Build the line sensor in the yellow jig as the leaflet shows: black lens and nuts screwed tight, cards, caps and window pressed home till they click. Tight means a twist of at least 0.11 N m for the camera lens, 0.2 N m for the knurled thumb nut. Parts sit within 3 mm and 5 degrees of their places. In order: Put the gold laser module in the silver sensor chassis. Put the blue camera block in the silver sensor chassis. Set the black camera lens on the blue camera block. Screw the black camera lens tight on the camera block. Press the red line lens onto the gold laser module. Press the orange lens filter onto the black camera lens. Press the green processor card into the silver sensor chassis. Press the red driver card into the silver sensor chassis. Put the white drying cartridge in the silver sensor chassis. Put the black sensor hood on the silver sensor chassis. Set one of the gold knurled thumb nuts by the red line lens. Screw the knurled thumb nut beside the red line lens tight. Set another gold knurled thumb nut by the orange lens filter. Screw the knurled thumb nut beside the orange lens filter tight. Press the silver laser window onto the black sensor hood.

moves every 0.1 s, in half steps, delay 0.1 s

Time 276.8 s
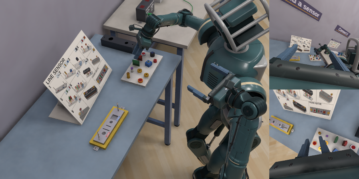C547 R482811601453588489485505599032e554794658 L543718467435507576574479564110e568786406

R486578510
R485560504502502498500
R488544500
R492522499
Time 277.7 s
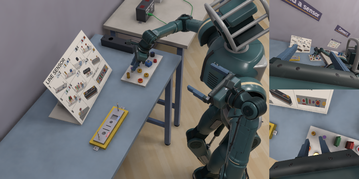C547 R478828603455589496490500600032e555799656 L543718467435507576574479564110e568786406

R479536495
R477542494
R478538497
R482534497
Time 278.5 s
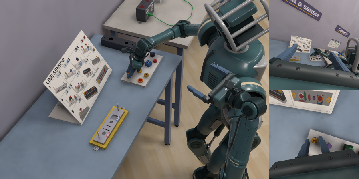C547 R471841602455589495490500600032e553805651 L543718467435507576574479564110e568786406

hold
R502498500500500502468
hold
R500500500500500500500
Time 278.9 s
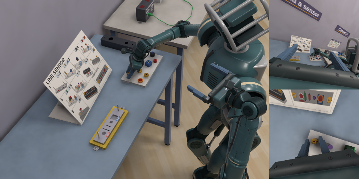C547 R471842602455589495490500600031e553805651 L543718467435507576574479564110e568786406

hold
hold
hold
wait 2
R500484500
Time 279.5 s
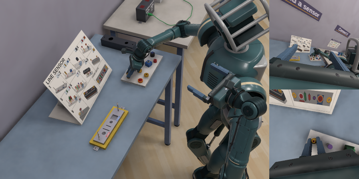C547 R471841602455589495490500600016e553805651 L543718467435507576574479564110e568786406

R498462498
R497436493500496500500
R495420483500490500500
R486422457500488500500
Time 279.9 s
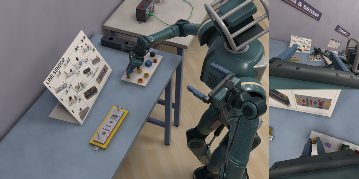C547 R471832601455589494488500599016e549802651 L543718467435507576574479564110e568786406

R479436428500486500500
R472458409500486500500
R469476400500488500500
R470486396500488500500
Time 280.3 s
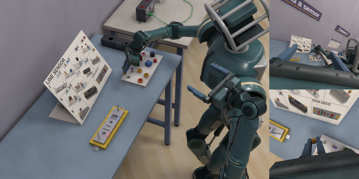C547 R467820587456589490479500598016e538802643 L543718467435507576574479564110e568786406

R470486396500488502500
R470486394500488502500
R470488396500488502500
R470488396500488500500
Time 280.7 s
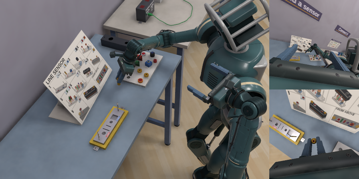C547 R459817562457589486469500595016e521802621 L543718467435507576574479565110e568786406

R470486396500490500500
R470486394500490502500e466482410
R470486394500488502500e472480410
R470488396500488502500e476472411
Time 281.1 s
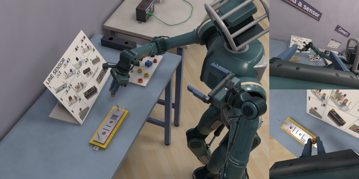C547 R452814539458589483462500592016e513797601 L543718467435507576574479565110e568786406

R470488398500488502500e482466410
R470488398498488502500
R471496400498488502500
R475518413500490502500
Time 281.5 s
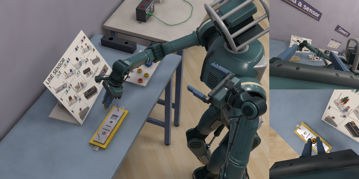C547 R445812516460589479453500588016e510789581 L543718467435507576574479565110e568786406

R480540434500492502500
R486558461
R493568483
R499564496498500500500
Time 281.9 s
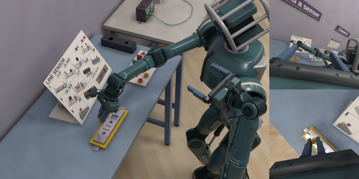C547 R442819504460589477449499586016e511788572 L543718467435507576574479565110e568786406

R500548500
R500526502
hold
hold
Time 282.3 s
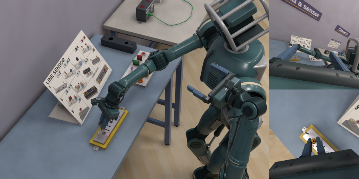C547 R441830503460589477449500586016e513792572 L543718467435507576574479564110e568786406

hold
R500502500
R500506500
R502510498
R502510498
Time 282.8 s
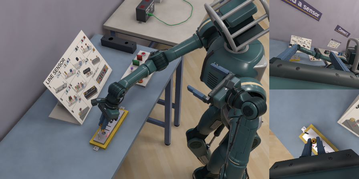C547 R441831504460589477449500586016e513792572 L543718467435507576574479564110e568786406

R502508498
R500508498
R500510498
R502510500
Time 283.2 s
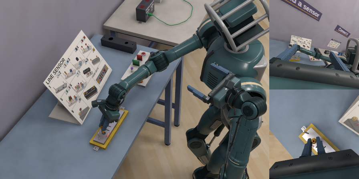C547 R442833503460589477449500586016e513793572 L543718467435507576574479564110e568786406

R502510500
R500510500
R500510498
R500510498e498496502
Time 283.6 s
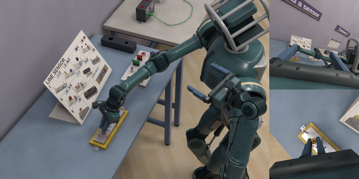C547 R442835503460589477449500586016e514794571 L543718467435507576574479564110e568786406

R500510500
R500510502
R502510500
R500510500
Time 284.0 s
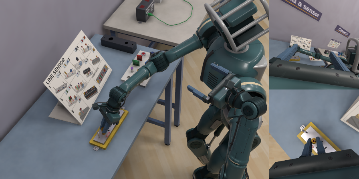C547 R442837503460589477449500586016e514794572 L543718467435507576574479564110e568786406

R500510500
R500510500
R500508500
hold
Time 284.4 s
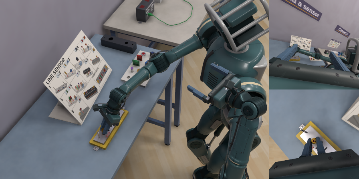C547 R442839503460589477449500586016e514795572 L543718467435507576574479564110e568786406

hold
R500504500500500498500
R500502500500500498510
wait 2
R500498500
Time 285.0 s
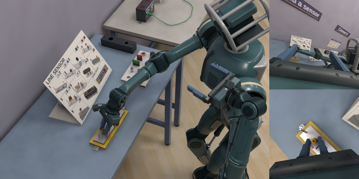C547 R442840503461589477449500586026e514795571 L543718467435507576574479564110e568786406

R500496500
R500482500
R500466500
R500448502500506500500
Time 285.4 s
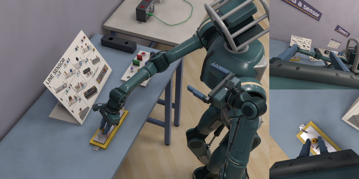C547 R442837503461589477449500586026e513793572 L543718467435507576574479564110e568786406

R501436506500514500518
R510426524500522500500
R523428548500530498500
R537454575500532498500
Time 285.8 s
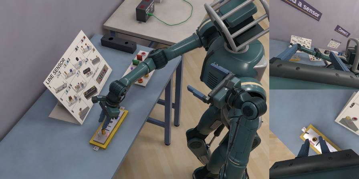C547 R444822507458589482460500592042e511789577 L543718467435507576574479564110e568786406

R545482588500530498500
R550502595500528498500
R551506597500526498500e507522594
R550508597500526498500e507504598
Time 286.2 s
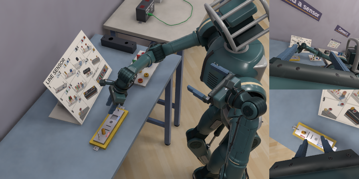C547 R452818523456589490479501598044e511794590 L543718467436507576574479564110e568786406

R551510597500526498500e510494593
R551510597500526498500e515486596
R551510597501526496500e522492589
R551508597501526496500e527490585
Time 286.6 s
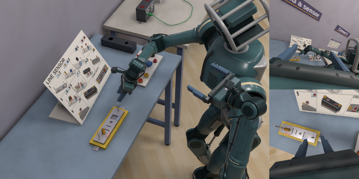C547 R464819544455589498498501600044e514793611 L543718467436507576574479564110e568786406

R553510598501526496500e531486586
R551508597500526498500e538490583
R552508595500526498500
R554508596500526498500
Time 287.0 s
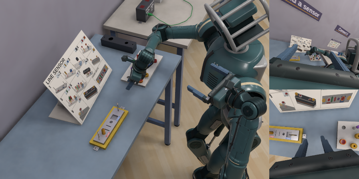C547 R475821564456590507517501598044e521791630 L543718467436507576574479564110e568786406

R553508598500526498500
R551508597501526496500
R551508597501526496500
R553506598500526498500
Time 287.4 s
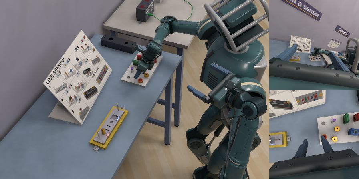C547 R488822588460590516538501592044e537789650 L543718467436507576574479564110e568786406

R554506596500526498500
R552506595500526498500
R550508595500526498500
R543516586500524498500
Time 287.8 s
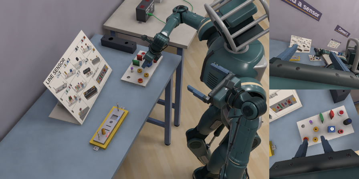C547 R499824608464591523555501583044e557780663 L543718467436507576574479564110e568786406

R531526574500520498500
R512534551
R498534526
R494520509
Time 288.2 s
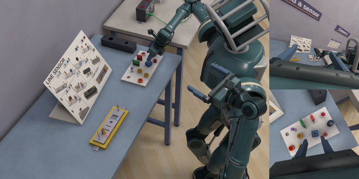C547 R505829621468591527564500576044e567774667 L543718467436507576574479564110e568786406

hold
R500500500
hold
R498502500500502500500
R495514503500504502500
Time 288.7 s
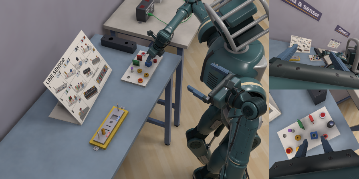C547 R504831622468591527564500577044e567774667 L543718467435507576574479564110e568786406

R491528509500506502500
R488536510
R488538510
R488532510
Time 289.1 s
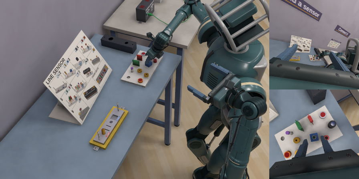C547 R502838624468591528567501574044e566776666 L543718467435507576574479564110e568786406

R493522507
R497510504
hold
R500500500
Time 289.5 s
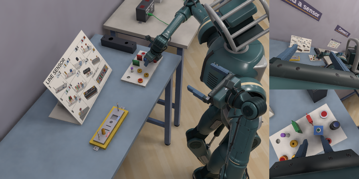C547 R501842625468591528567501574044e566777666 L543718467435507576574479564110e568786406

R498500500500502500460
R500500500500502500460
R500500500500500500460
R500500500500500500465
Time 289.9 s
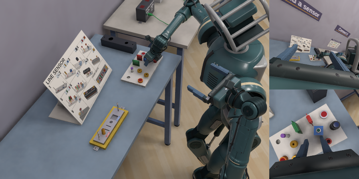C547 R500842626468591528567501574030e566777666 L543718467435507576574479564110e568786406

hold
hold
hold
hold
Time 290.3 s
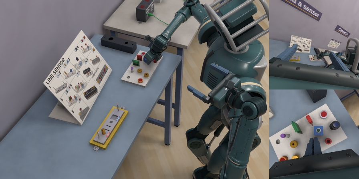C547 R500842626468591528568501574000e566777666 L543718467435507576574479564110e568786406

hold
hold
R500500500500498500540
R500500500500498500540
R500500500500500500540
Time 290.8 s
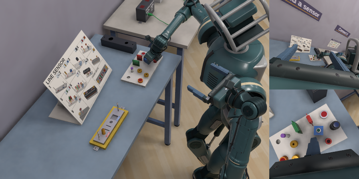C547 R500842626468591528567501574007e566777666 L543718467435507576574479564110e568786406

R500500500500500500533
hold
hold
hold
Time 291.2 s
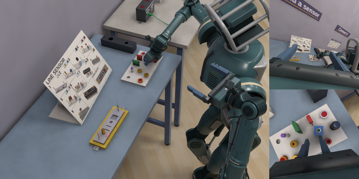C547 R500842626468591528567501574043e566777666 L543718467435507576574479564110e568786406

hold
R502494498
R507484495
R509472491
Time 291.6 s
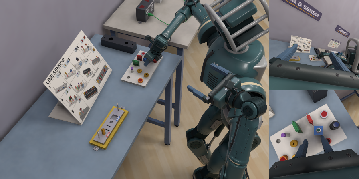C547 R501841625468591528567501574044e566777666 L543718467435507576574479564110e568786406

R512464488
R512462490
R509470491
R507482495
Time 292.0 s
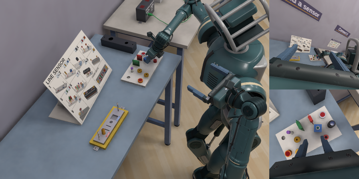C547 R504833623468591528567501574044e567775667 L543718467435507576574479564110e568786406

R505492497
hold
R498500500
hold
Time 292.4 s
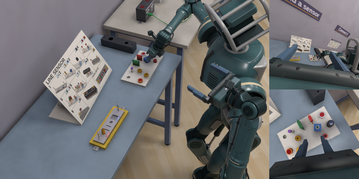C547 R504831622468591528567501574044e567774667 L543718467435507576574479564110e568786406

R497500504500504500500
R496500512500510500500
R492500523500518500500
R489500533500526500500
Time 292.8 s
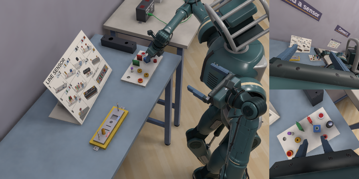C547 R503832624470591529571501571044e566775667 L543718467435507576574479564110e568786406

R489500533500526500500
R492500525500520500500
R496500515500512500500
hold
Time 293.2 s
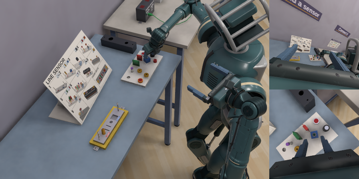C547 R501832631475591534582501557044e566775667 L543718467435507576574479564110e568786406

R500500502
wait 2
R497514506
R492528511
R490536513
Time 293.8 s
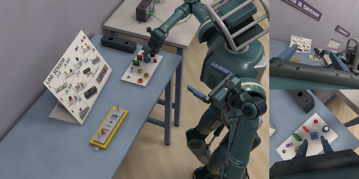C547 R501833631475591534582501557044e566775667 L543718467435507576574479564110e568786406

R490538513
R492530511
R494522509
hold
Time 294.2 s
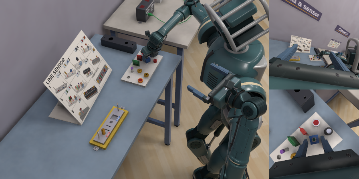C547 R499840634476591534582501557044e566777666 L543718467435507576574479564110e568786406

hold
R500500500
R500500500502500500460
R500500500502500500460
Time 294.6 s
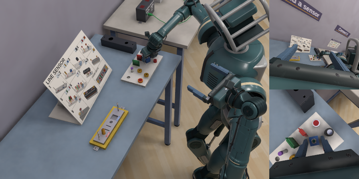C547 R499841635475591534582501557043e566777666 L543718467435507576574479564110e568786406

R500500498500500500460
R500500500500500500467
hold
hold
hold
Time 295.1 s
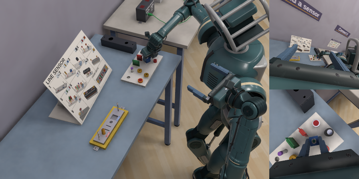C547 R499841635475590535582500557029e566777666 L543718467435507576574479564110e568786406

hold
R500482500500498500500
R500462500
R498436498500494500500
R495418491500490500500
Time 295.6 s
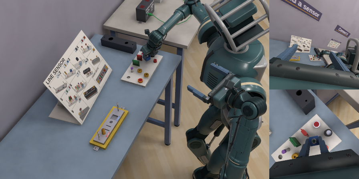C547 R499836635475591534581500558029e566776667 L543718467435507576574479564110e568786406

R486414472500488500500
R478426450500488500500
R467452426500488500500e424536470
R461478411500488500500e408548455
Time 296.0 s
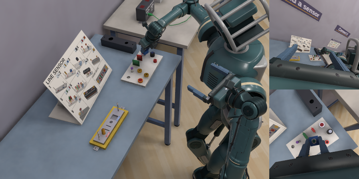C547 R495819627471590532575501566029e563776666 L543718467435507576574479564110e568786406

R460492405500488500500e405550445
R461498403500490500500e408528441
R461500403500490500500e410498439
R461498403500488502500e418478441
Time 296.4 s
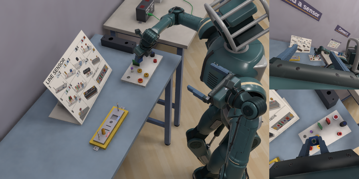C547 R486817606470591529570500572029e542784655 L543718467435507576574479565110e568786406

R461498403500488502500e424468440
R460498405500488500500e429460436
R460498405500488500500e434460429
R460498405500490500500e443474426
